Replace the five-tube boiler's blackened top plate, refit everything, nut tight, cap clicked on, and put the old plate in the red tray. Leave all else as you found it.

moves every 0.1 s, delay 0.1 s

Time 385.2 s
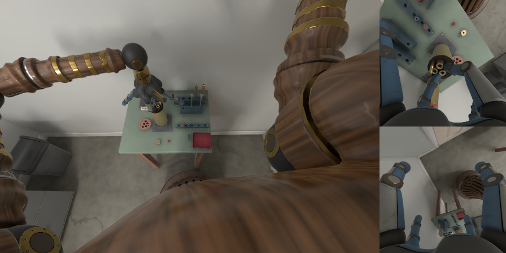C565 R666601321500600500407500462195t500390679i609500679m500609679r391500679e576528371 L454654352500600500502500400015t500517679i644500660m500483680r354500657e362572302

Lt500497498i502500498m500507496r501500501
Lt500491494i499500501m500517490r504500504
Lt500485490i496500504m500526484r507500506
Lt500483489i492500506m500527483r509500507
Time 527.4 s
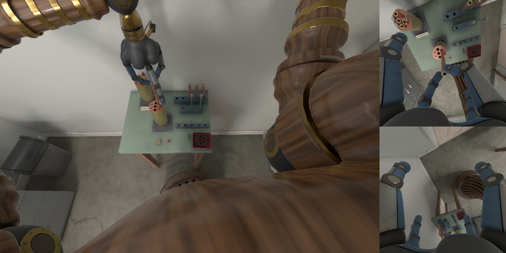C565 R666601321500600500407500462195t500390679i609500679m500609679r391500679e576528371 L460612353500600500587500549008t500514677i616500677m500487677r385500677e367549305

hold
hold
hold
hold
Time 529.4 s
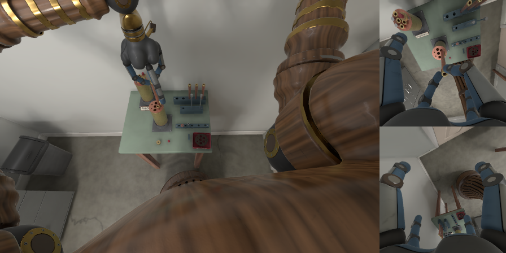C565 R666601321500600500407500462195t500390679i609500679m500609679r391500679e576528371 L460612353500600500587500549008t500514677i616500677m500487677r385500677e367549306

hold
hold
hold
hold
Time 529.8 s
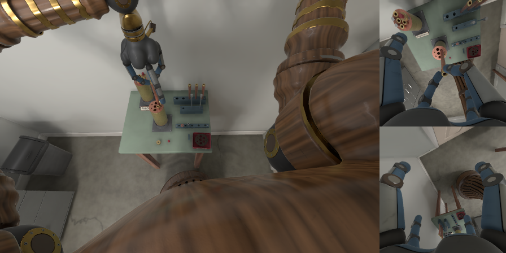C565 R666601321500600500407500462195t500390679i609500679m500609679r391500679e576528371 L460612353500600500587500549008t500514677i616500677m500487677r385500677e367549306

hold
hold
L499500499
L499501499m500521486
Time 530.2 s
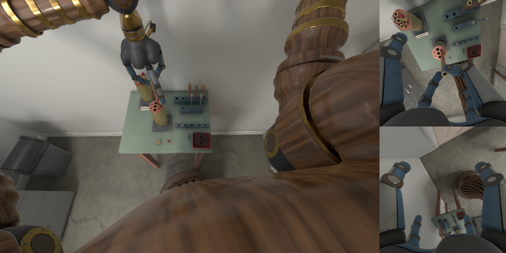C565 R666601321500600500407500462195t500390679i609500679m500609679r391500679e576528371 L460612354500600500587500549008t500514677i616500677m500487677r385500677e367549306

L499501499
L499501499
L499503498
L500504498
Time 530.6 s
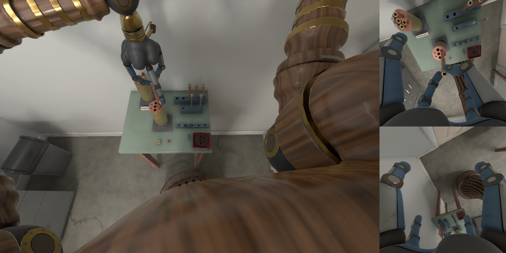C565 R666601321500600500407500462195t500390679i609500679m500609679r391500679e576528371 L460614354500600500587500549008t500514677i616500677m500487677r385500677e367550306

hold
hold
hold
hold
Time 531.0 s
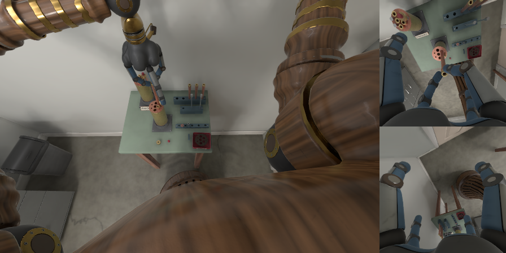C565 R666601321500600500407500462195t500390679i609500679m500609679r391500679e576528371 L460614354500600500587500549008t500514677i616500677m500487677r385500677e367550306

L498503500
L496509502498500499500
L495517505496500497500
L494525506496500497500
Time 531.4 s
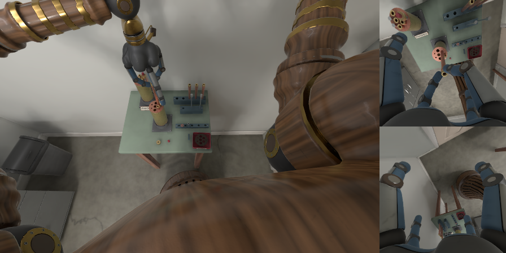C565 R666601321500600500407500462195t500390679i609500679m500609679r391500679e576528371 L459618355502600497587500549008t500514677i616500677m500487677r385500677e366554306

L495534504497500498500
L498540501
L500544498e500529500
L500544497
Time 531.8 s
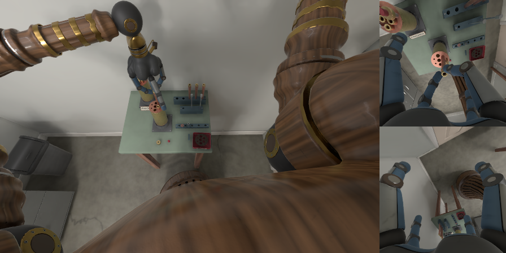C565 R666601321500600500407500462195t500390679i609500679m500609679r391500679e576528371 L458636357504600493587500549008t500514677i616500677m500487677r385500677e366565306

L499538497
L499529498
L499518499
L500510499
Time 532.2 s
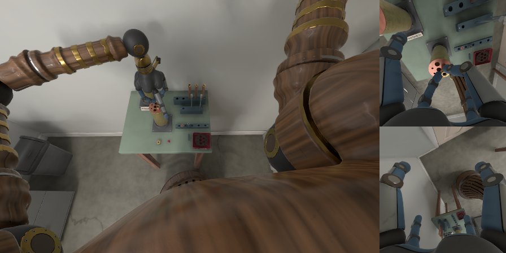C565 R666602321500600500407500462195t500390679i609500679m500609679r391500679e576528371 L458650356504600493587500549008t500514677i616500677m500487677r385500677e367573305

L500507498
L499506498
hold
hold
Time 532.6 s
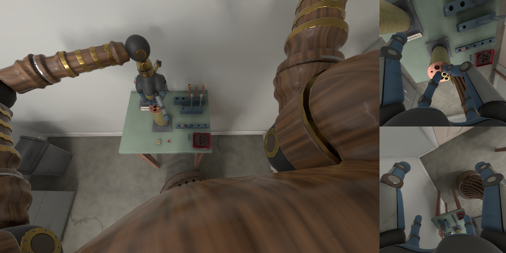C565 R666602321500600500407500462195t500390679i609500679m500609679r391500679e576528371 L458653356504600494587500549008t500514677i616500677m500487677r385500677e367574305

hold
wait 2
L500500498
L500502498
L499502498
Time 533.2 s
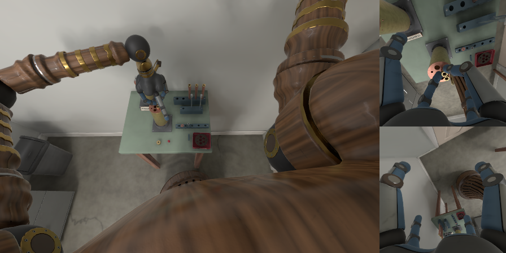C565 R666602321500600500407500462195t500390679i609500679m500609679r391500679e576528371 L458654356504600494587500549008t500514677i616500677m500487677r385500677e367574305

L499501498501500500500
hold
hold
hold
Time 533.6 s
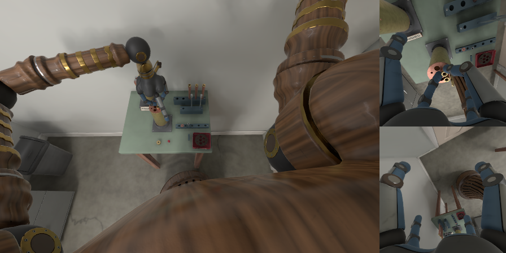C565 R666602321500600500407500462195t500390679i609500679m500609679r391500679e576528371 L458654356504600495587499549008t500515677i616500677m500487678r385500677e366575305

L500500499t500492496m500511494
Lt500499500m500501500
L499499498t500501500m500499500
Lt500502499m500499499
Lt500502499m500498499
Lt500502499
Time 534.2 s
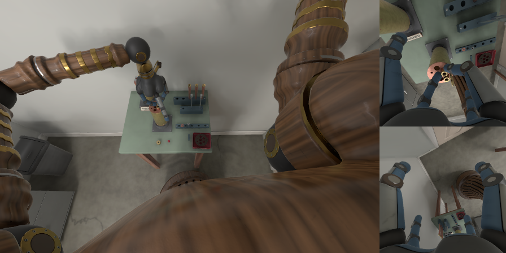C565 R666602321500600500407500462195t500390679i609500679m500609679r391500679e576528371 L458654356504600494587499549014t500518677i616500677m500484677r385500677e366575305

Lm500498500
Lt500501500i507500497m500497500r493500497
Lt500501502i518500490m500497501r481500490
Lt500502502i520500488m500497501r480500489
Li518500488r482500488
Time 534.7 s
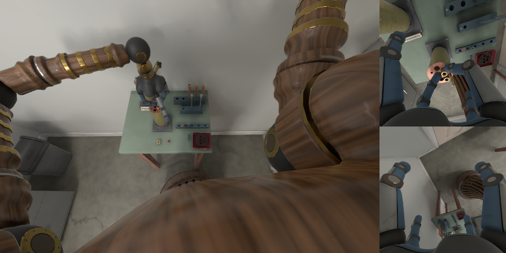C565 R666602321500600500407500462195t500390679i609500679m500609679r391500679e576528371 L458654356504600495587499549018t500519678i627500671m500481678r374500672e366575305

Li513500490m500498501r486500490
Lt500501500i509500493r490500492
L500497499t500503500i506500495m500497500r493500494
L500492499i504500497m500497500
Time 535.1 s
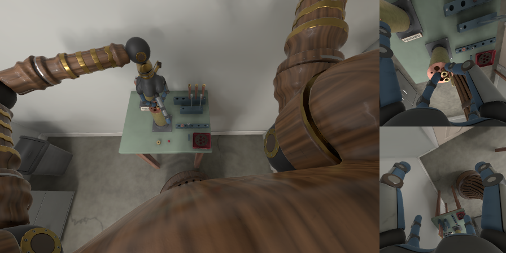C565 R666602321500600500407500462195t500390679i609500679m500609679r391500679e576528371 L458654356504600495587499549022t500521678i643500659m500479679r356500659e366575305

L503486501500498500500
L509481506500494500500
L516482512500489501500
L521487518500485502500
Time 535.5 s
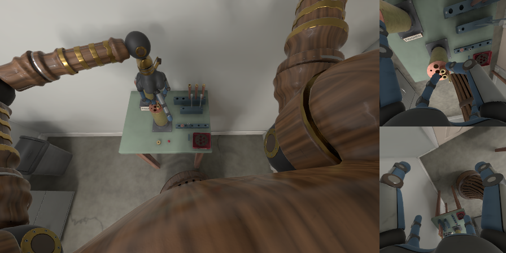C565 R666602321500600500407500462195t500390679i609500679m500609679r391500679e576528371 L461648359504600495584499555027t500523679i646500658m500477679r355500658e370571309

L525491521501483502500
L526493522501483501500
L525492521501483501500e529502518
L525491521501483501500e531500518
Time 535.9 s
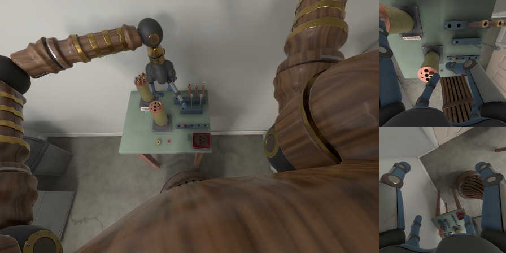C565 R666602321500600500407500462195t500390679i609500679m500609679r391500679e576528371 L471644368503600496567502574027t500523679i646500658m500477679r355500658e382569317

L525492520502483501500
L525492521502483501500
L525492521502483501500
L525491521502483501500
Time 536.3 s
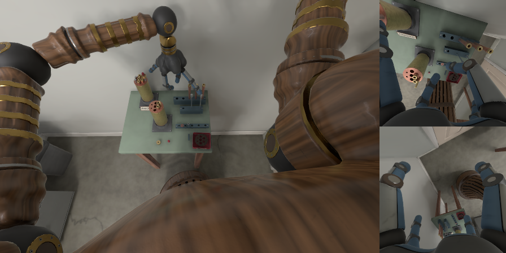C565 R666601321500600500407500462195t500390679i609500679m500609679r391500679e576528371 L483641378502600497545502589027t500523679i646500658m500477679r355500658e395566324

L525492521502483501500
L524493520501483501500
L521497518501484500500
L517504514502484500500
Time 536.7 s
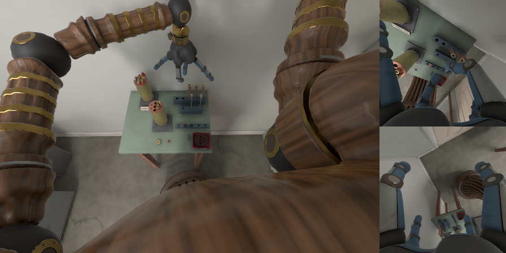C565 R666601321500600500407500462195t500390679i609500679m500609679r391500679e575528370 L493638388500600498520502598027t500523679i646500658m500477679r355500658e409565329

L512512510502483500500
L507520505502483500500
L503527502501484500500
L501530499501484500500
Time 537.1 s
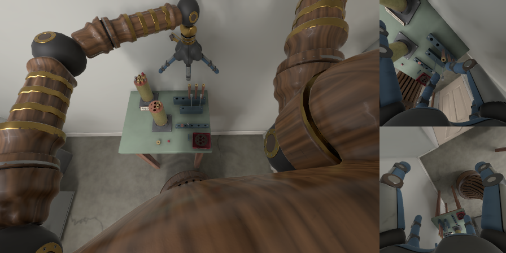C565 R666601321500600500407500462195t500390679i609500679m500609679r391500679e575528370 L498645393500600500495500600027t500523679i646500658m500477679r355500658e414569330

L499526499501487500500
L499518498500493500500
L499510498500497500500
hold
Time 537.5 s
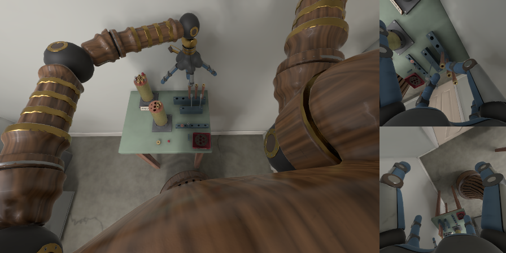C565 R666601321500600500407500462195t500390679i609500679m500609679r391500679e575528370 L498655393500600500479500598027t500523679i646500658m500477679r355500658e415573330

hold
hold
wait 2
L500503498
L500508498
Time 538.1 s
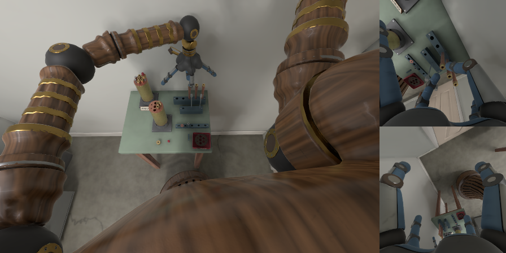C565 R666601321500600500407500462195t500390679i609500679m500609679r391500679e575528370 L498656393500600500479500598027t500523679i646500658m500477679r355500658e415574330

L500512497
L500513498
L500511498
L500508498
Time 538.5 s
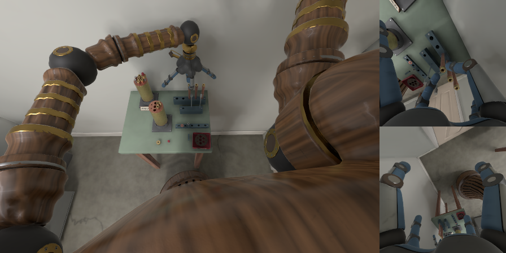C565 R666601321500600500407500462195t500390679i609500679m500609679r391500679e575528370 L499662393500600500479500598027t500523679i646500658m500477679r355500658e416577329

L499504498
hold
hold
hold
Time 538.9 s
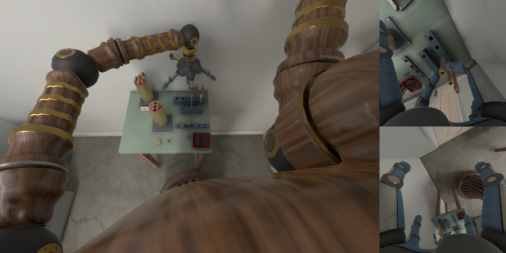C565 R666601321500600500407500462195t500390679i609500679m500609679r391500679e575528370 L499663393500600500479500598027t500523679i646500658m500477679r355500658e416577329

Lt500495500m500505500
L498499499
hold
Lt500495500m500505500
L499499498m500505500
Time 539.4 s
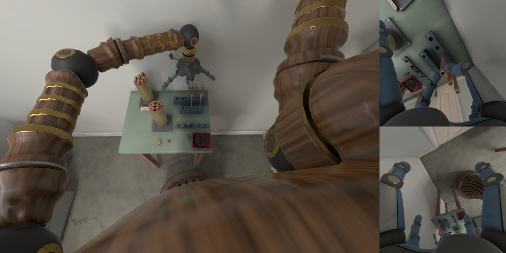C565 R666601321500600500407500462195t500390679i609500679m500609679r391500679e575528370 L498663393500600500479500598016t500517679i646500658m500482679r355500658e416577329

Lt500495500m500505500
Lt500497498i499500501m500506496r501500501
Lt500490494i494500505m500516490r506500505
Lt500484489i493500506m500525483r508500506
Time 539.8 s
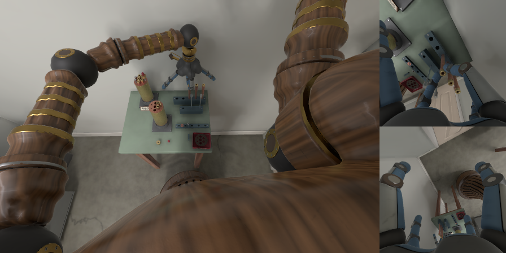C565 R666601321500600500407500462195t500390679i609500679m500609679r391500679e575528370 L498663393500600500479500598013t500516679i645500659m500484679r356500659e416577329

Lt500483489i492500506m500525484r508500506
Lt500483490i492500506m499525484r508500506
Li492500506r508500505
L499494498i492500505r508500505
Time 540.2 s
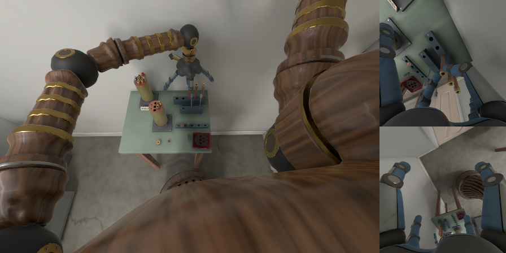C565 R666601321500600500407500462195t500390679i609500679m500609679r391500679e575528370 L498663392500600500479500598010t500514678i634500667m501485678r368500667e416577329

L499488498i492500505r508500505
L499478499i492500505r508500504
L500467498i492500505r507500504e502488502
L500458498i491500505r507500504
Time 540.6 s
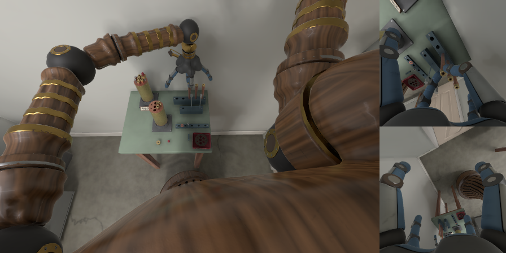C565 R666601321500600500407500462195t500390679i609500679m500609679r391500679e575528370 L498654392500600500479500598010t500514678i625500672m500485678r376500672e414573329

L498454498
L496457497i495500502r505500503
L495462494500501500500i496500502r505500503
L491465491500502500500
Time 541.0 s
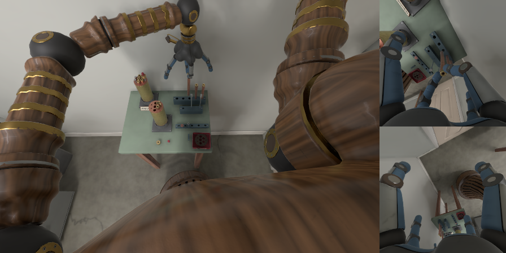C565 R666601321500600500407500462195t500390679i609500679m500609679r391500679e575528370 L497634391500600501479499598010t500515678i617500676m500485678r382500676e412564329

L487466487
L481466483499502500500
L477466478499503500500
L473466475500504500500
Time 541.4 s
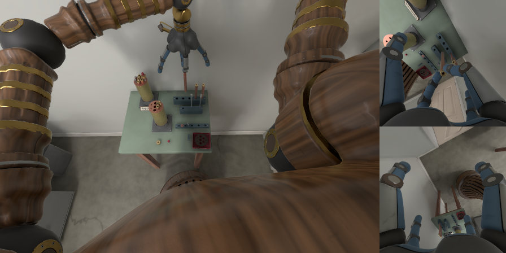C565 R666601321500600500407500462195t500390679i609500679m500609679r391500679e575528370 L488620383500600501483499599010t500515678i616500677m500485678r384500677e402556326

L470466473500504500500
L468467471499504500500e470488486
L468467470498504500500e469490484
L468472470499503500500
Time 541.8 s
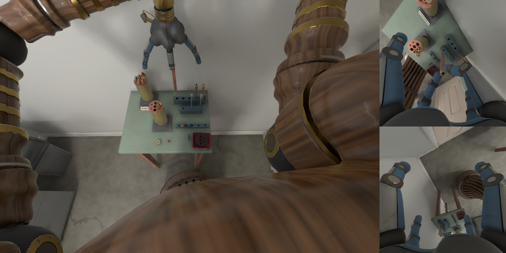C565 R666601321500600500407500462195t500390679i609500679m500609679r391500679e576528370 L477607373500600501489499599010t500515678i616500677m500485678r384500677e387549319

L467479470499503500500
L468488471499504501500
L469494472499504501500
L473498475499503500500
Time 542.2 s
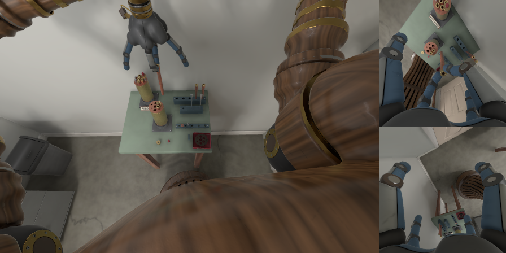C565 R666601321500600500407500462195t500390679i609500679m500609679r391500679e576528371 L462602360500600501494499600010t500515678i616500677m500485678r384500677e373546310

L476500478499503500500
L481500482
L487499487499501500500e491506493
L492499492499501500500
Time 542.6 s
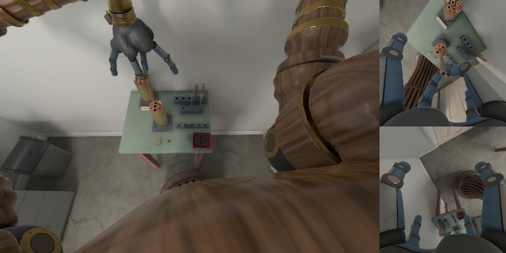C565 R666601321500600500407500462195t500390679i609500679m500609679r391500679e576528371 L455602354500600501497499600010t500515678i616500677m500485678r384500677e365548303

L495500495
L497507496
L499516497
L499515498
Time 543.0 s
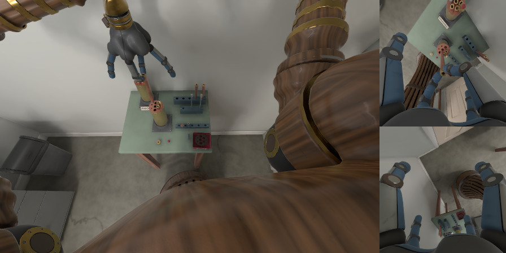C565 R666601321500600500407500462195t500390679i609500679m500609679r391500679e576528371 L454607353500600500498500600010t500515678i616500677m500485678r384500677e363550302

hold
hold
hold
hold
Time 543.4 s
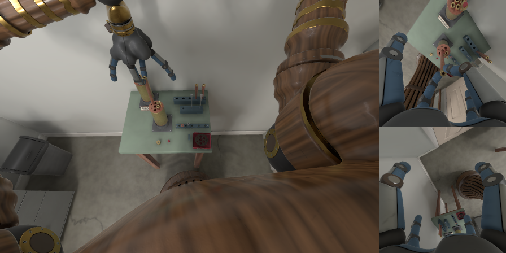C565 R666601321500600500407500462195t500390679i609500679m500609679r391500679e576528371 L454607353500600500497500600010t500515678i616500677m500485678r384500677e363551302

hold
Lt500483489i499500500m499523485r501500500
hold
L500500499
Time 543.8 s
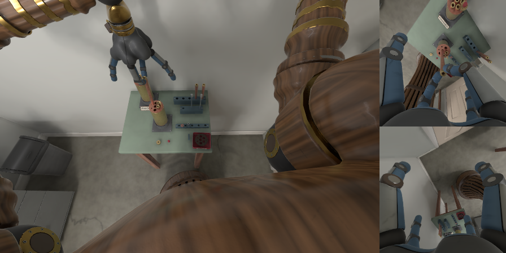C565 R666601321500600500407500462195t500390679i609500679m500609679r391500679e576528371 L454607353500600500497500600010t500514678i615500677m500485678r385500677e363551302

L500501499
L500503498
L500504498501500500500
L500505498
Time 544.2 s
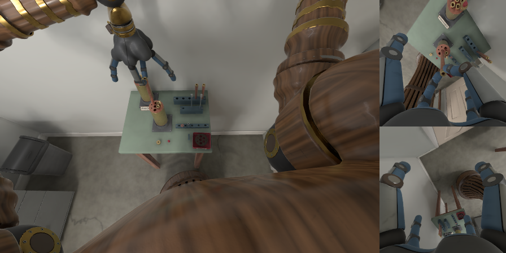C565 R666601321500600500407500462195t500390679i609500679m500609679r391500679e576528371 L454609353500600501497499600010t500514678i615500677m500485678r385500677e363552303

L501506497501500500500
L501506497502500500500
L500505498
L500503498
